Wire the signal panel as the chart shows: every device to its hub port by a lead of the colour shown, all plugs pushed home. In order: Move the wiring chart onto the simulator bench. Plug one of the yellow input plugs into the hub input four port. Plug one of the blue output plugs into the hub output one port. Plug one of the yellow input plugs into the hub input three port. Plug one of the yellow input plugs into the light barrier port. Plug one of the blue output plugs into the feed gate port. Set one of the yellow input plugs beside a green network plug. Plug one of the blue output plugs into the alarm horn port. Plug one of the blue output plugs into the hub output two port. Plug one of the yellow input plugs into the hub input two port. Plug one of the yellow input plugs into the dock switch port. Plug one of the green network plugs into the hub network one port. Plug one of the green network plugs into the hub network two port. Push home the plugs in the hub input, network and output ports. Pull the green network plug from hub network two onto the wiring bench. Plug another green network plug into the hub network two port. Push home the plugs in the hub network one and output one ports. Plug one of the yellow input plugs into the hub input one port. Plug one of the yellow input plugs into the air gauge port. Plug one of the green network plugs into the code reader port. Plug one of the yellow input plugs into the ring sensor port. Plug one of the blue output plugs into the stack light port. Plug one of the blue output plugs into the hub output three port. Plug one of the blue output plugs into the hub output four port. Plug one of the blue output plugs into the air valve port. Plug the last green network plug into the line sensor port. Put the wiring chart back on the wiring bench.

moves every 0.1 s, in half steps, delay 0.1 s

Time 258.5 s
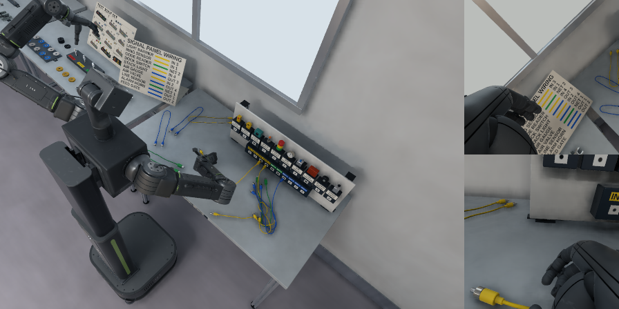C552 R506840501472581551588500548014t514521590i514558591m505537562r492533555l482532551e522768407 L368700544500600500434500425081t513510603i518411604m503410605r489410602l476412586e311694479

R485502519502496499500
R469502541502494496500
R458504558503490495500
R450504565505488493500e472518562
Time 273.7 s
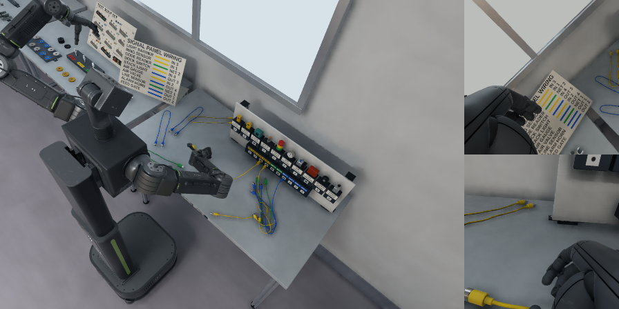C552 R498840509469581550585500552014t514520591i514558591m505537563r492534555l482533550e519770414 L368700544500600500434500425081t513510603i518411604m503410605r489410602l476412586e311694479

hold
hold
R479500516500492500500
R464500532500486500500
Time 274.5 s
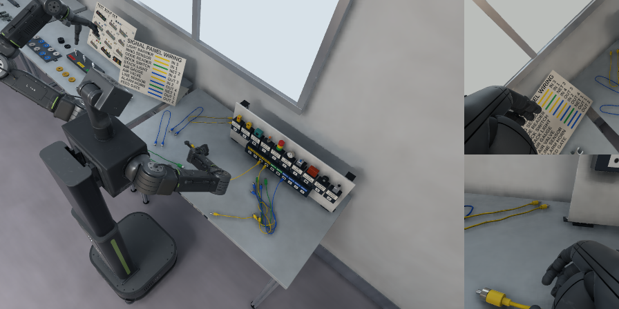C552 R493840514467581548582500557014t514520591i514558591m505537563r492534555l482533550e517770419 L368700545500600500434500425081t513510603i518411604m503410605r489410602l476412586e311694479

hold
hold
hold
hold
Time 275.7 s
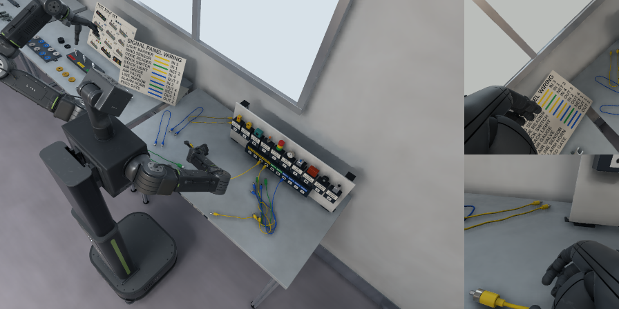C552 R493840514466581548582500557014t514520591i514558591m505537563r492534555l482533550e517770419 L368700544500600500434500425081t513510603i518411604m503410605r489410602l476412586e311694479

hold
hold
hold
hold
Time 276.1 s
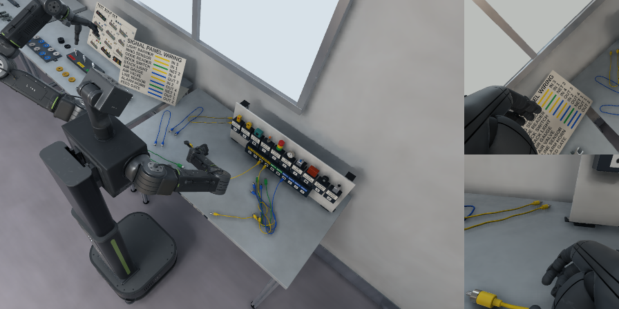C552 R493840514466581548582500557014t514520591i514558591m505537563r492534555l482533550e517770419 L368700544500600500434500425081t513510603i518411604m503410605r489410602l476412586e311694479

hold
hold
hold
R482500516502494499500e490500522
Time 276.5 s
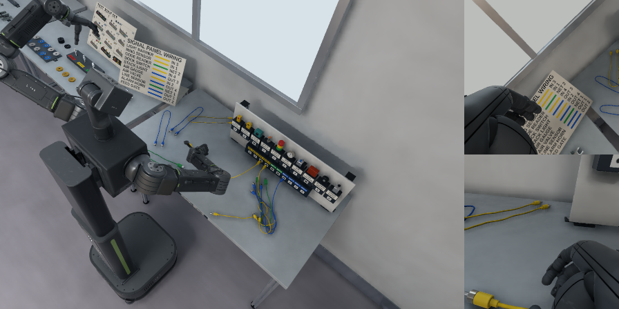C552 R493840514466581548582500557014t514520591i514558591m505537563r492534555l482533550e517770419 L368700544500600500434500425081t513510603i518411604m503410605r489410602l476412586e311694479

R464502535505490496500e479504540
R449504551506486495500
R443506556505486493500
R446510553503488495500
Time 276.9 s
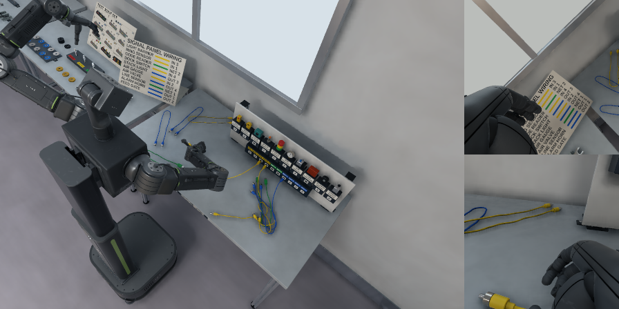C552 R488841519465581548579498561014t514520591i514558591m505537563r492534555l482533550e515771423 L368700544500600500434500425081t513510603i518411604m503410605r489410602l476412586e310694479

R453516547503490495500
R465524533
R477530520502496499500
R488530511
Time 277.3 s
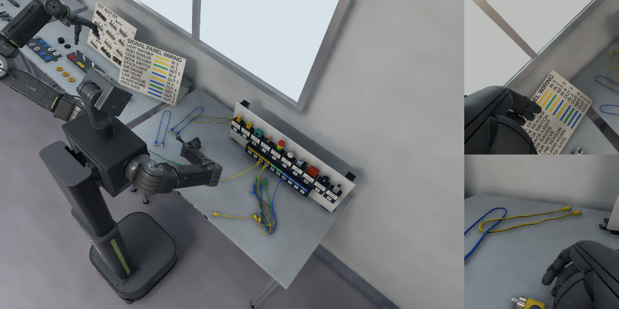C552 R481844526465581547576495565014t514520591i514558591m505537563r492534555l482533550e508774430 L368700545500600500434500425081t513510603i518411604m503410605r489410602l476412586e310694479

R495524504
R496516501
R499508498e497502505
Re498500504
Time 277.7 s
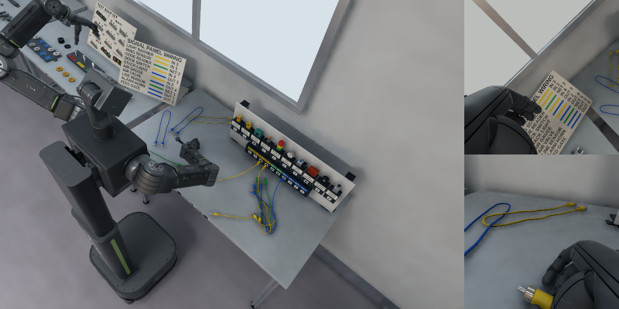C552 R480847527465581547575495566014t515521590i514558591m505537563r492534555l482533550e505777432 L368700544500600500434500425081t513510603i518411604m503410605r489410602l476412586e310694479

Rt499501500i500497500
Rt500503500i501495500
hold
Rt499499501i501495500
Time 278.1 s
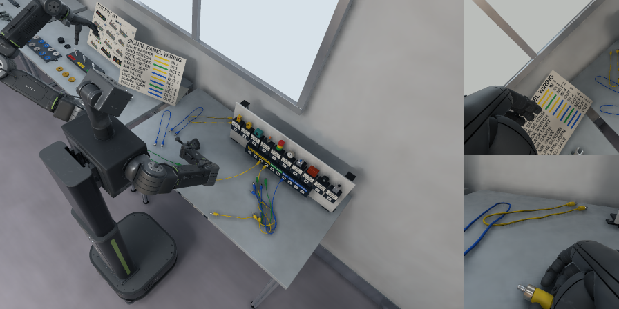C552 R480847527465581547575495566011t515522590i515555592m505537563r492534555l482533550e505776432 L368700544500600500434500425081t513510603i518411604m503410605r489410602l476412586e311694479

Ri500495500
Ri500495500
Ri500495500
Ri501495500
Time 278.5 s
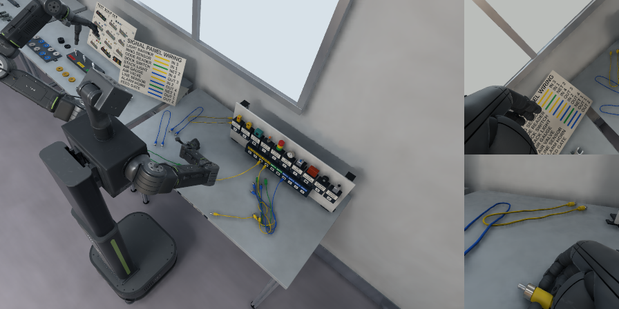C552 R480847527465581547575495566008t516522590i515549592m505537563r492534555l482533550e505776432 L368700544500600500434500425081t513510603i518411604m503410605r489410602l476412586e311694479

Ri501495500
Ri501495500
Rt499502500i500498499
Rt499507499i501494496m500500498r500500499l500500498
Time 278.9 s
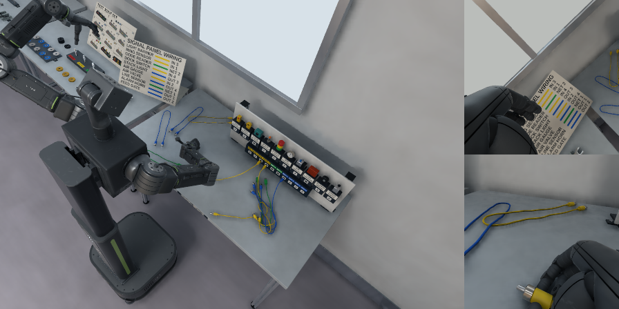C552 R480847527465581547575495566006t516522590i516545593m505537563r492534555l482533550e505776432 L368700544500600500434500425081t513510603i518411604m503410605r489410602l476412586e311694479

Rt500511497i502491494m500500497r500500497
Rt500511496i502490493l501500498
Rt500510496i503489494m500500497l501501498
Rm500500497r500500498
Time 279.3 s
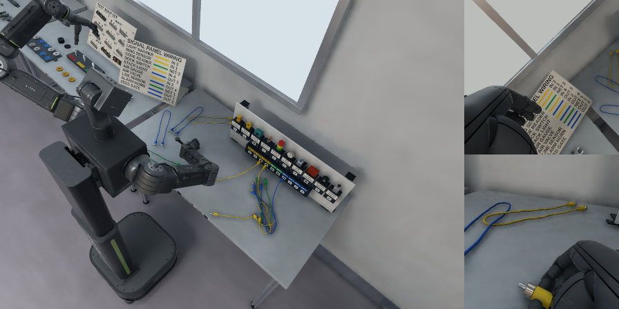C552 R480847527465581547575495566003t516525590i516545592m506537560r492534553l482533548e505776432 L368700544500600500434500425081t513510603i518411604m503410605r489410602l476412586e311694479

Rt500510496i503488493r500500498l500500498
Rm500500497r499500498l500500498
hold
Rm500500497r500500498l500500498
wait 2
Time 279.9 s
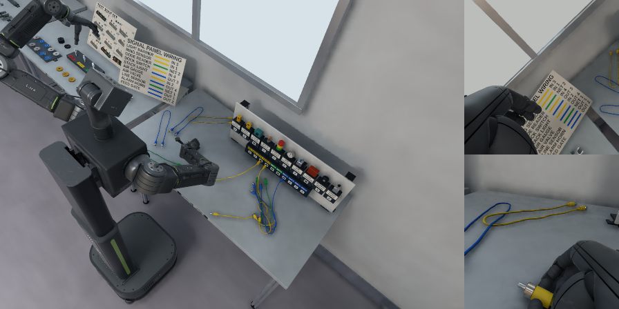C552 R480847527465581547575495566003t516525590i516545592m506537555r492534549l482534545e505776432 L368700544500600500434500425081t513510603i518411604m503410605r489410602l476412586e311694479

R503486497m500501499r500501499l500501499
R509466498
R530434498t499509496i502489493m500501499e539454493
R547410496501502502500t500506498i502491496r499501499l500501499e555434489
R553414494494512508500t500505498i502492496
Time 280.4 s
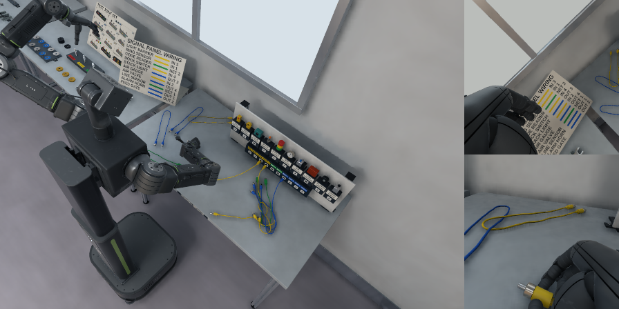C552 R481844528465581547575495565003t515525591i516546593m506538553r492535548l482534543e507774432 L368700545500600500434500425081t513510603i518411604m503410605r489410602l476412586e311694479

R550432490488522516500t500506497i500491495
R545452490483532523500t501507497i499490494r500501499
R540464488481536527500t501506497i499491495
R540468488483538529500t501507497i501490494
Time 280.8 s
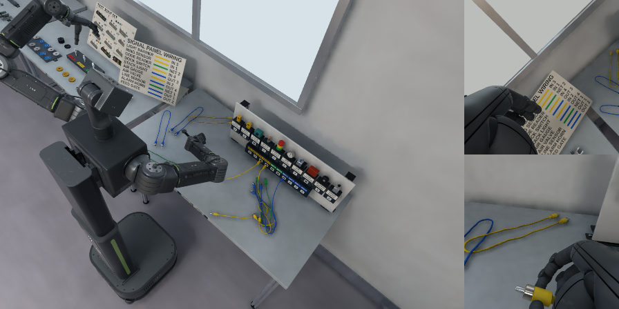C552 R489832527464581546581502559004t514525591i516546593m506538553r491535547l482535543e514765431 L368700544500600500434500425081t513510603i518411604m503410605r489410602l476412586e311694479

R541470486481538530500t500506497i501491495
R541470486484538530500t500505498i497492496e514468498
R541470486485538532500
R541470486488538532500t501506497i502491494
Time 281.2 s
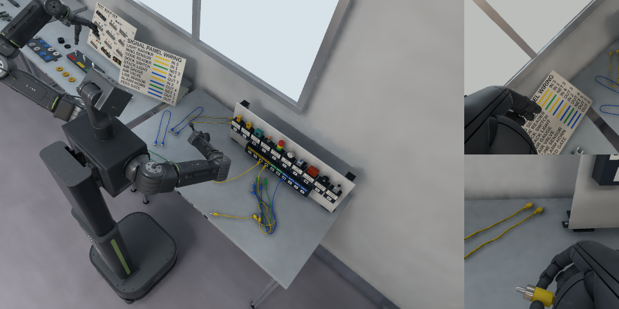C552 R495828525461579547589520540004t514525591i515546593m506538553r491536547l482535543e517760430 L368700544500600500434500425081t513510603i518411604m503410605r489410602l476412586e311694479

R541472486488538532500i502491495
R542472484489538533500r500500501l500500501
R542472484492538534500
R542472484493540535500m500500501
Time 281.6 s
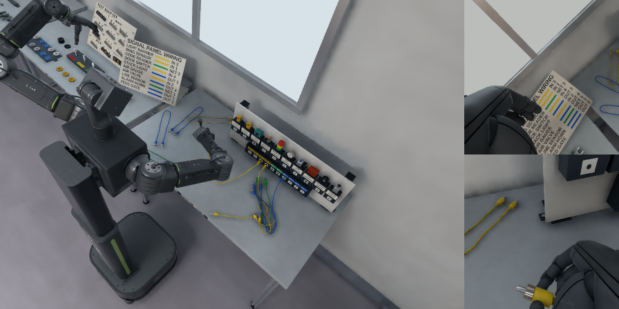C552 R501824523458575550590538520004t514525591i516546593m506538553r491536547l482535543e519757428 L368700544500600500434500425081t513510603i518411604m503410605r489410602l476412586e310694479

R541472486495540534500
R541472486498540534500
R539472484501538534500e514490480
R541472483501538534500
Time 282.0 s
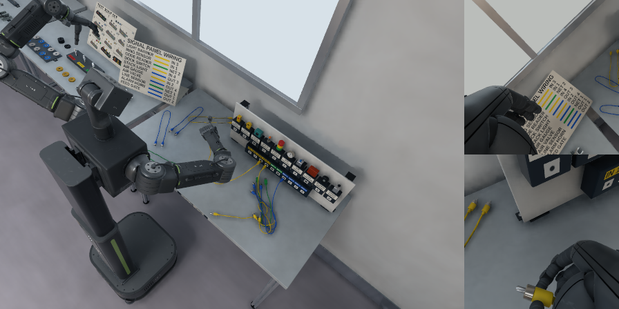C552 R507819522456569557584554500004t514525591i517546593m506538554r492536548l481535543e521756425 L368700544500600500434500425081t513510603i518411604m503410605r489410602l476412586e310694479

R541472483503538534500
R541472483503538534500
R538474483506538534500
R538472483508540533500
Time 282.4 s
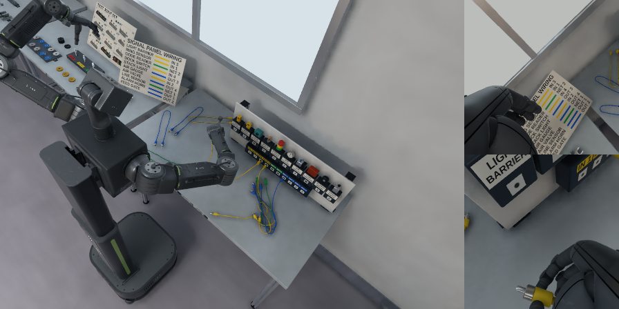C552 R513815520457560567572568485004t514525591i517546593m506538554r492536548l481535543e523755421 L368700544500600500434500425081t513510603i518411604m503410605r489410602l476412586e310694479

R538474483511540533500
R539474484512540532500
R538476485514538531500
R536480490516538531500
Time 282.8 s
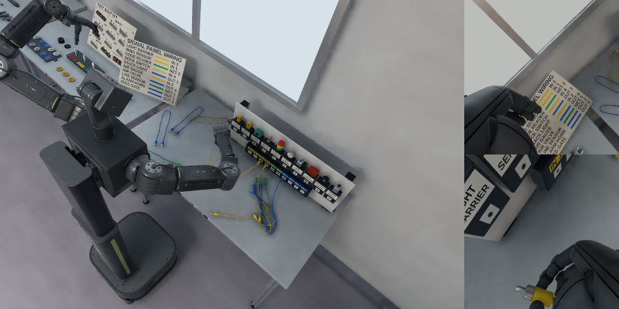C552 R519811518462550578555580475004t514525591i517546593m506538554r492536548l481535543e525755416 L368700544500600500434500425081t513510603i518411604m503410605r489410602l476412586e311694479

R536486495515536529500
R539494505513530523500
R544500517
R546510529505510506500e490504530
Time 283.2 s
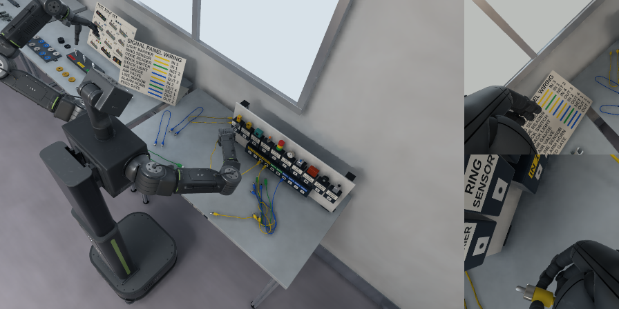C552 R525808518471538588536589473004t514525591i517546593m506538554r492536548l481535543e525757412 L368700544500600500434500425081t513510603i518411604m503410605r489410602l476412586e311694479

R544516535503504503500t501507497i501490494m500500499
R539518535t501508496i501489493r500500499
R528516529t502509496i502488493l500500499
R517510517t502510495i503487492
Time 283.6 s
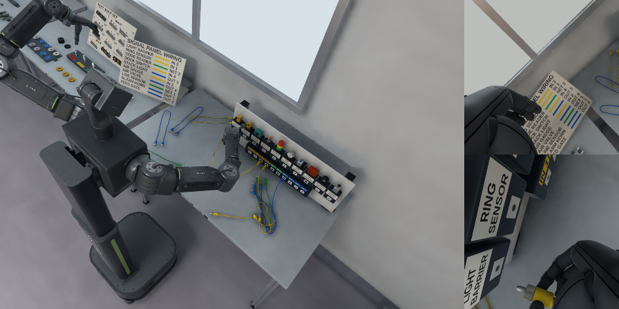C552 R532810523474536590532591473004t514525591i516546593m506538553r492536548l481535543e523758417 L368700544500600500434500425081t513510603i518411604m503410605r489410602l476412586e310694479

Rt502511495i503487491
Rt501510495i502488492
R502500499t501507497i502491495
Rt501505498i502492496
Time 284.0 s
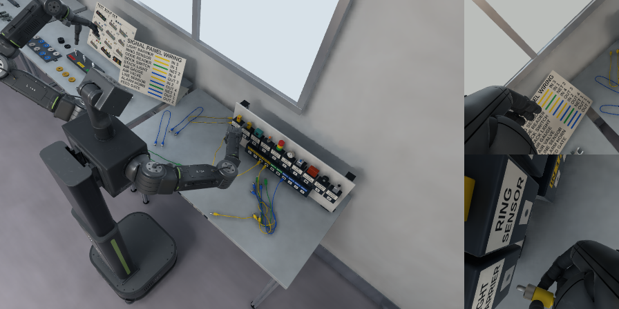C552 R534811525474536590532591473003t514525591i516545593m506538553r492536547l481535543e522759420 L368700544500600500434500425081t513510603i518411604m503410605r489410602l476412586e310694479

R502498499500502500500
Rl501500501
R500498497
hold
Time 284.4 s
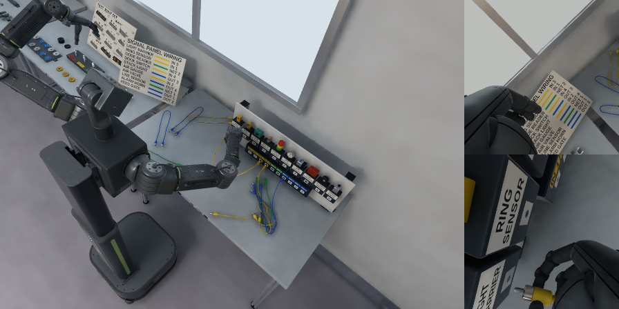C552 R535812525474536590532591473003t514525591i520545593m506538553r492536547l481535543e522759420 L368700544500600500434500425081t513510603i518411604m503410605r489410602l476412586e310694479

hold
R502506499495506504500
R503510500490512506500
R503510500490512506500
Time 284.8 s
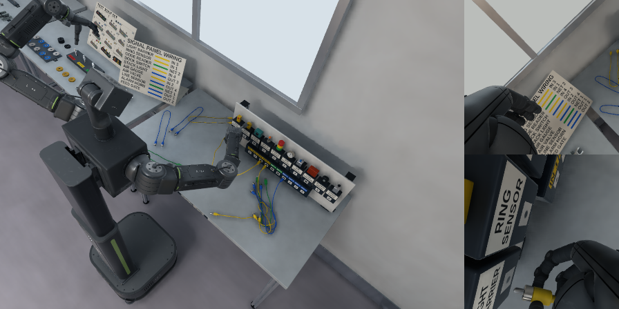C552 R535812525475536590531591472003t514525591i520545593m506538553r492536547l482535543e522759420 L368700544500600500434500425081t513510603i518411604m503410605r489410602l476412586e310694479

hold
hold
hold
hold
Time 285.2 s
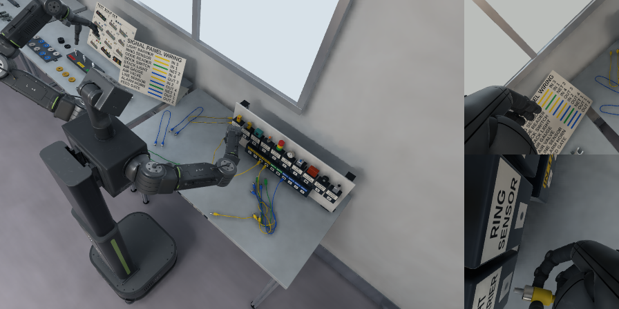C552 R535813525478539589528590467003t514525591i520545593m506538553r492536547l482535543e521758423 L368700544500600500434500425081t513510603i518411604m503410605r489410602l476412586e310694479

R502498499501502502500
R504500502
R507500505
R508500506
R508498509
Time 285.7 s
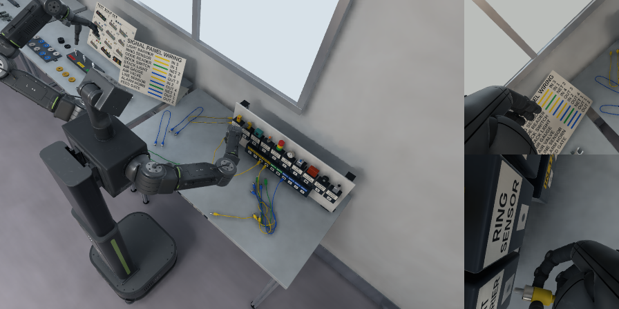C552 R536813526479539590527591467003t514525591i520545593m506538553r492536547l482535543e521759423 L368700544500600500434500425081t513510603i518411604m503410605r489410602l476412586e310694479

R507498508
hold
hold
hold
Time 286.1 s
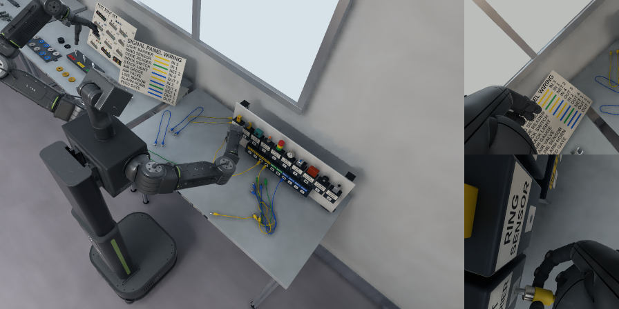C552 R537813527479539590527591467003t514525591i520545593m506538553r492536547l482535543e520759425 L368700544500600500434500425081t513510603i518411604m503410605r489410602l476412586e310694479

R502498499
Rt502506497i497492495
Rt502507497i497491494
Rt502509496i498490493
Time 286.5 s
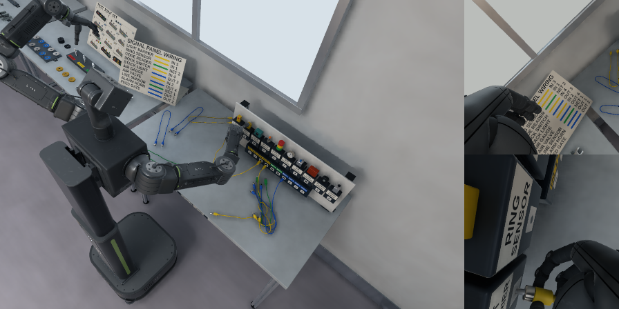C552 R537813527479539590527591467003t514525591i519545593m506538553r492536547l482535543e520759425 L368700544500600500434500425081t513510603i518411604m503410605r489410602l476412586e310694479

R500494497t502505498i499492495l500500499
R502490496
R502486496t502506497i501491494
R503482497i499492495
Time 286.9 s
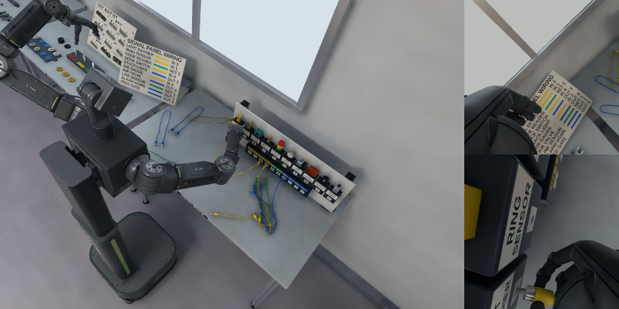C552 R537813527479539590527591467003t513525591i519545593m506538553r492536547l482535543e520759425 L368700544500600500434500425081t513510603i518411604m503410605r489410602l476412586e310694479

R503482497t502507497i499491494
R503484497t502508496i499489493
Rt502509496
Rt502510495i498487492
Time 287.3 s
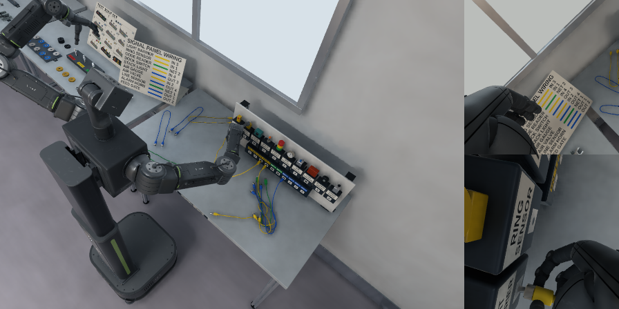C552 R537811527479539590526591467003t514526591i518546593m506538553r492536547l482535542e520758425 L368700545500600500434500425081t513510603i518411604m503410605r489410602l476412586e310694479

R500494497t502511495i503486491
hold
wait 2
R502496499t502514493i504482488
R504496502502500499500t502515493i504482487
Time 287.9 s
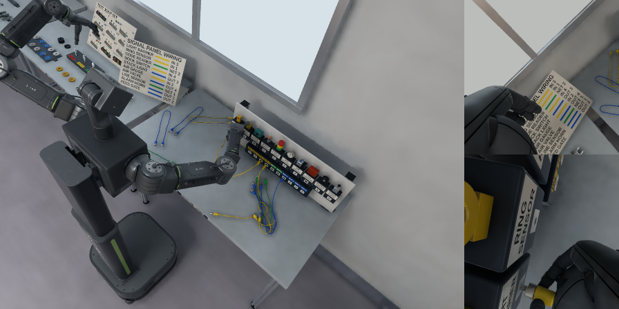C552 R537811527479539590526591467003t514527590i515546593m506538553r492536547l482535542e521758425 L368700544500600500434500425081t513510603i518411604m503410605r489410602l476412586e310694479

R505494503t502515492
R505494506
R507494508
R511494509
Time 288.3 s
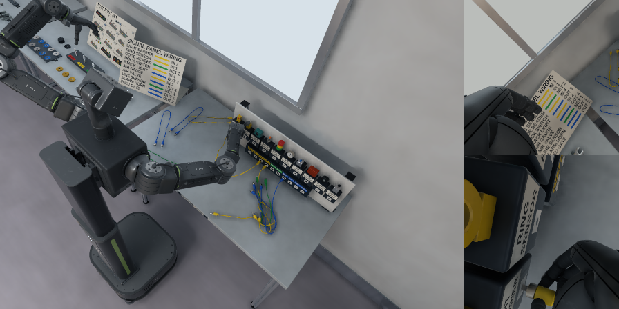C552 R538810528479539590527591467002t514527590i515547594m506538553r492536547l482535542e520758425 L368700544500600500434500425081t513510603i518411604m503410605r489410602l476412586e310694479

R512494511
R512494511
R512494511
hold
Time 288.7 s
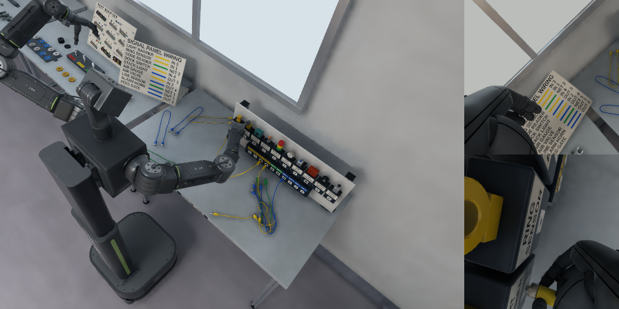C552 R538810529479539590527591467001t513528589i515547594m506538553r492536547l482535542e519758427 L368700544500600500434500425081t513510603i518411604m503410605r489410602l476412586e311694479

hold
hold
hold
hold
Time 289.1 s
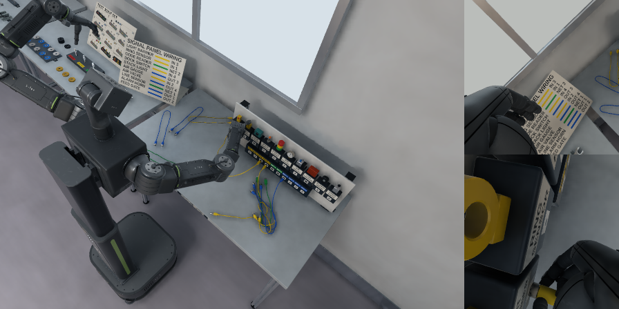C552 R539811529479539590527591467001t513529589i515547594m506538552r492536547l482535542e519758428 L368700544500600500434500425081t513510603i518411604m503410605r489410602l476412586e311694479

R504494502t503512494
R503496500t503508497i503487490m500500502r500500501l500500501
R502496499500500500500t502499502i501500496m500499506r500498505l501498504
R499496498t501493502i499510497l501498506
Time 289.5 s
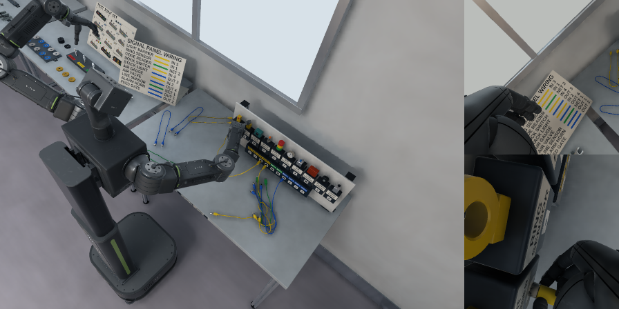C552 R539810529479539590527591467002t513529589i515548594m506538553r492536547l481535543e519758428 L368700544500600500434500425081t513510603i518411604m503410605r489410602l476412586e311694479

R499498498t501492502i499510497m499499508r500498507l501498506
R496500498t500493501i499509499m499499507r500500506
Rt500497500i499504500m500500506r500500504
Ri500500501m500500506r500500501l500500501
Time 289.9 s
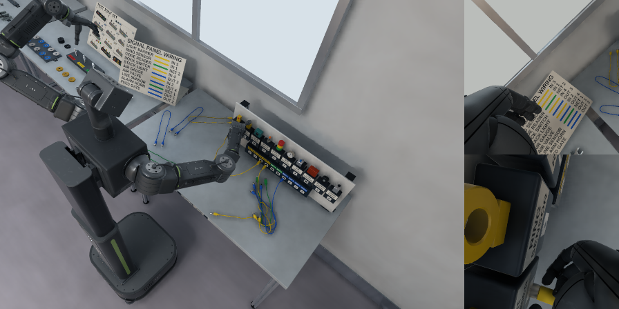C552 R539810529479538590527591467014t514521591i514559591m505536560r492534555l482533550e519757427 L369700544500600500434500425081t513510603i518411604m503410605r489410602l476412586e311694479

hold
R496502498i500499500m500501505
R502496485
R506486468
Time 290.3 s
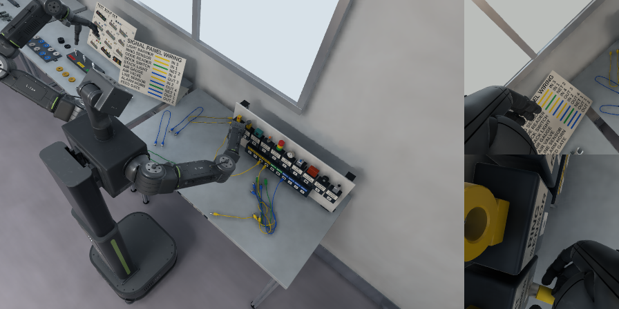C552 R539810529479539590527591467014t514520590i514558592m505536562r492534556l482533550e520757427 L368700544500600500434500425081t513510603i518411604m503410605r489410602l476412586e311694479

R494480441m500501503e533484434
R475472420m500500499
R463474415m500500497
R461480425
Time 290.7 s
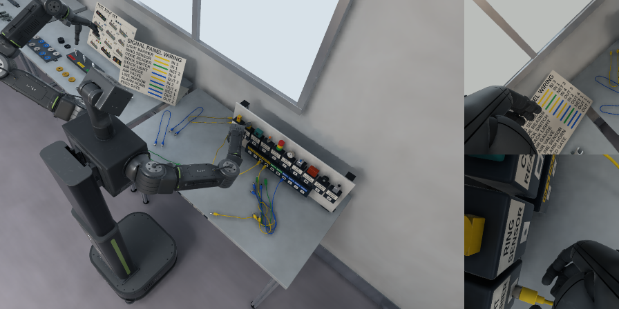C552 R538807521479539590527591467014t514520590i514558591m505537565r492534556l482533550e523756419 L368700545500600500434500425081t513510603i518411604m503410605r489410602l476412586e310694479

R471488448
R482494473
hold
hold
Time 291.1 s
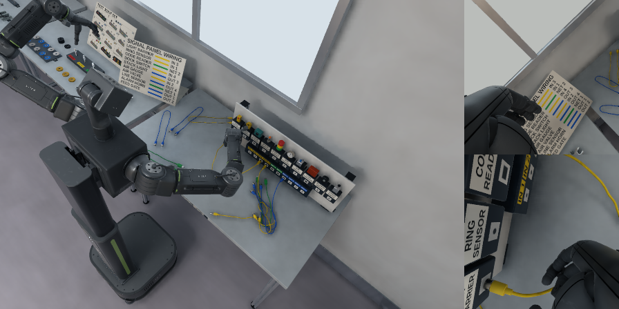C552 R534805514479539590527591467014t514520590i514558591m505537563r492534556l482533550e527754409 L368700544500600500434500425081t513510603i518411604m503410605r489410602l476412586e310694479

hold
hold
R513502454496494493500
R526506411491488487500
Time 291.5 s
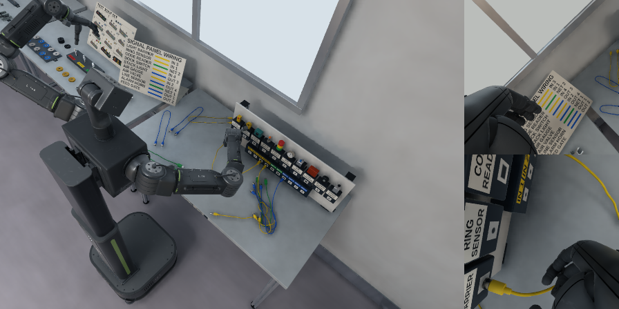C552 R533805513479539590527591467014t514520590i514558591m505537563r492534556l482533550e527754409 L368700544500600500434500425081t513510603i518411604m503410605r489410602l476412586e310694479

R536510375488482481500
R540510358487480477500e513472387
R541510352487480477500
R542510351487480477500
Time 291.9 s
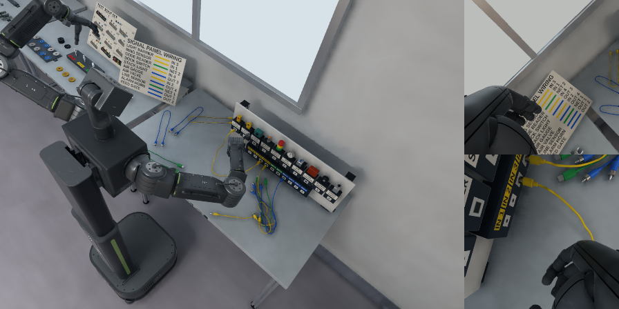C552 R538807496476546586538585465014t514520590i514558591m505537563r492534556l482533550e529752396 L368700544500600500434500425081t513510603i518411604m503410605r489410602l476412586e310694479

R541512352487480477500
R541512352489480475500
R539512351489480475500
R539512351489480475500
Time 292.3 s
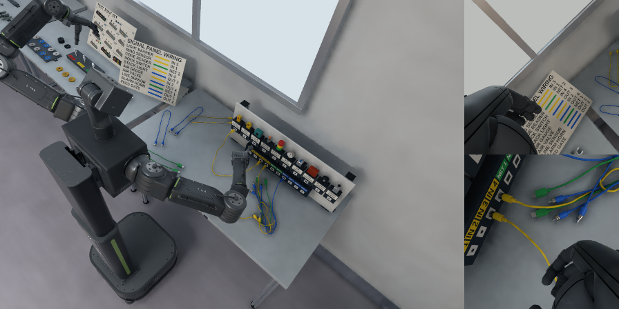C552 R545809474474554580552577464014t514520590i514558591m505537563r492534556l482533550e528748378 L368700544500600500434500425081t513510603i518411604m503410605r489410602l476412586e310694479

R541512352489480475500
R541512352490480474500
R539512354490480474500
R541512352492480473500
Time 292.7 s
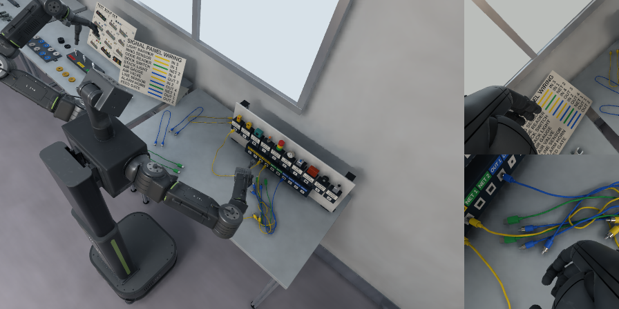C552 R551811451474562574566568467014t514520590i514558591m505537563r492534556l482533550e523743362 L368700544500600500434500425081t513510603i518411604m503410605r489410602l476412586e310694479

R538510352492482473500
R539512351492482473500
R539512351493482474500
R541512352495482473500
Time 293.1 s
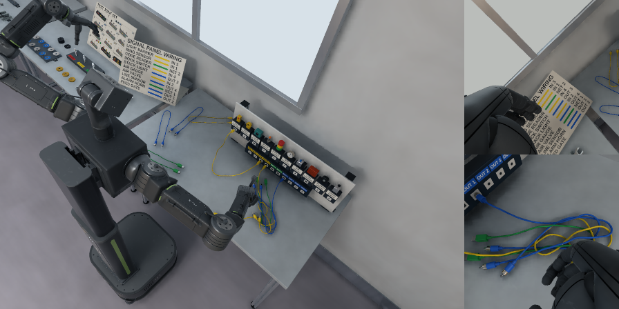C552 R557813429476568569578556471014t514520590i514558591m505537563r492534556l482533550e516736349 L368700544500600500434500425081t513510603i518411604m503410605r489410602l476412586e311694479

R539512354495482473500e453466443
R538512355495482473500e456468456
R534510375497484476500e463476464
R527508397498488480500
